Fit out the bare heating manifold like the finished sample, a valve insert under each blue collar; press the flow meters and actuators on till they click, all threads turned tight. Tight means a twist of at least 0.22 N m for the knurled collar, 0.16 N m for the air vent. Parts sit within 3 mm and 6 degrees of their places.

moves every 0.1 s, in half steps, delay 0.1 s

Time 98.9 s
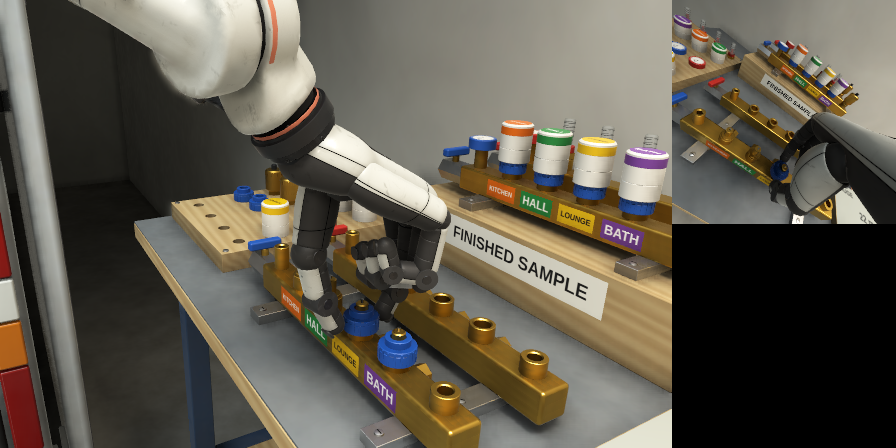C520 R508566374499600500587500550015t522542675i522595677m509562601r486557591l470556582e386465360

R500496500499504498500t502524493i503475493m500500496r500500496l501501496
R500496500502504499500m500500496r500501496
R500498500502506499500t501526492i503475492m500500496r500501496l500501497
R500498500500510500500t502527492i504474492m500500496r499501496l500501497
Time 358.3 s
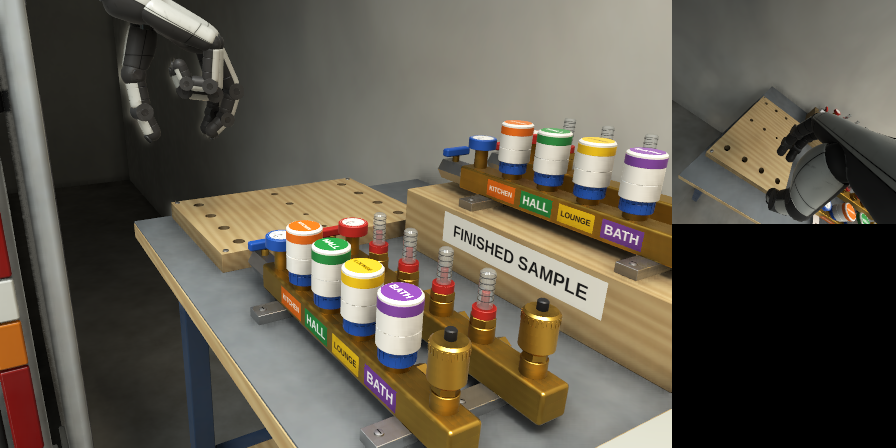C520 R448537454500600500587500550060t521526677i534607678m509607678r486557594l470555585e364465348

hold
hold
hold
hold
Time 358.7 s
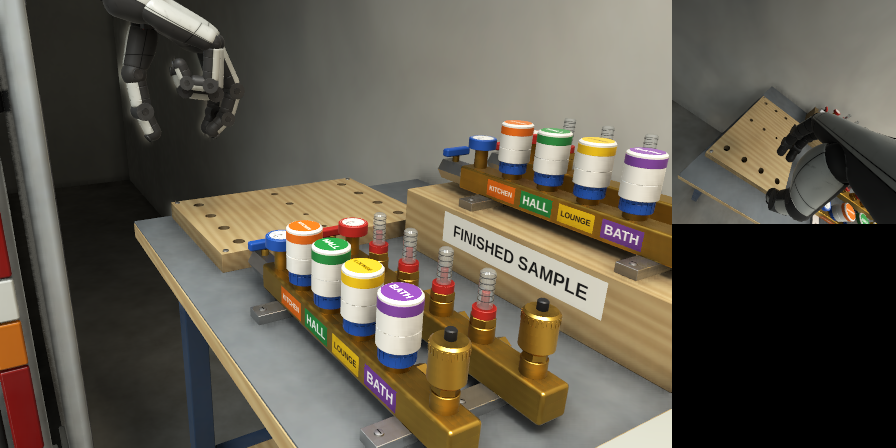C520 R448537454500600500587500549060t521526677i534607678m509607678r486557594l470555585e364465348

hold
hold
hold
hold
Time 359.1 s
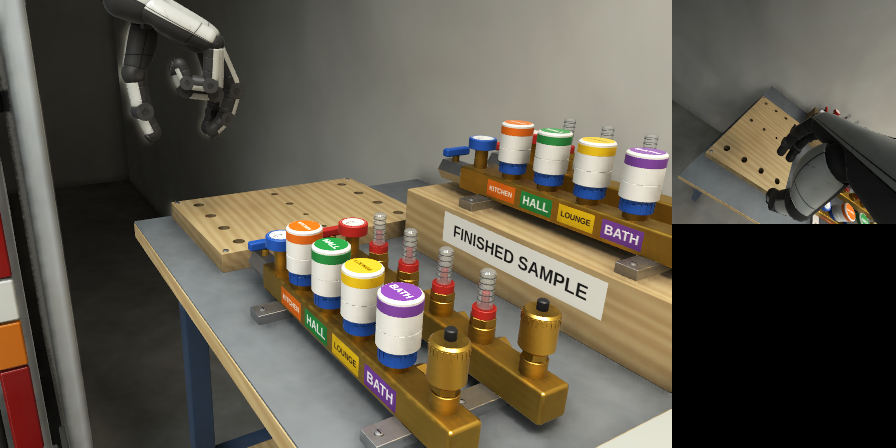C520 R448537454500600500587500550060t521526677i534607678m509607678r486557594l470555585e364465348

hold
hold
hold
hold
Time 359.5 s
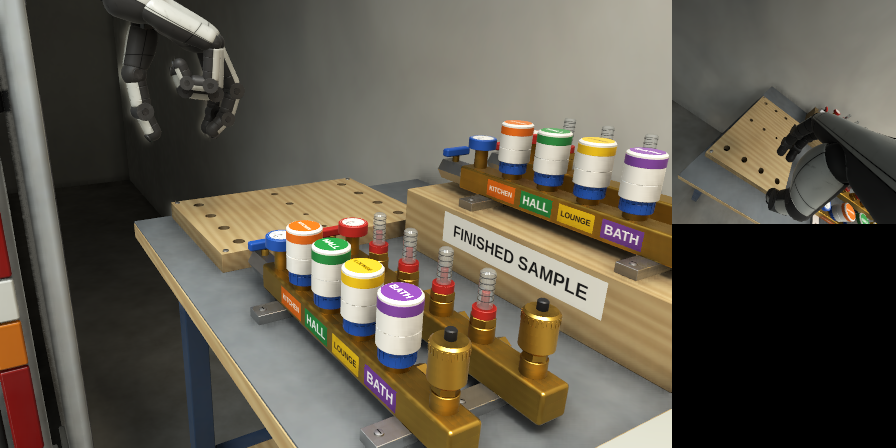C520 R448537454500600500587500550060t521526677i534607678m509607678r486557594l470555585e364465348

done
